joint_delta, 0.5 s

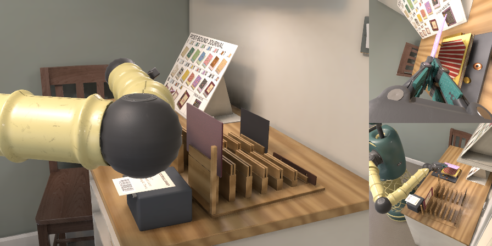R joints 90 29 88 124 56 29 118, 581 242 148, 18 88 -43, 7 -45 -89, 1. Torso joints 516. Base. Camera 505 -993 463, 17 93 -31, 98 -18 0

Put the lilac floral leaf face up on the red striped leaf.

R478499499499471499503499 B500500500
